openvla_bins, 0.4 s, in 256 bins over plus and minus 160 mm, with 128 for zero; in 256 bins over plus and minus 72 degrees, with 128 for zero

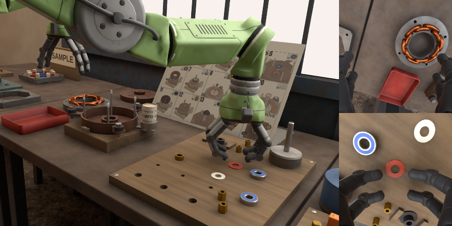R 144 99 701, -6 95 30, -100 -8 5, 35, tips 18 -25 131, 18 26 131, -18 26 131, -18 -26 131. L -338 -150 1018, -6 95 30, 96 14 -25, 126, tips 18 74 147, 18 -74 147, -18 -74 147, -18 74 147. Base. Camera 307, 6 -95 -30

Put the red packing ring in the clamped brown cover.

127 137 131 128 128 128 72 128 128 128 128 128 128 128 128 128 128 128 128 128 128 128 128 128 128 255 128 128 128 128 128 128 128 128 128 128 128 128 128 128 128
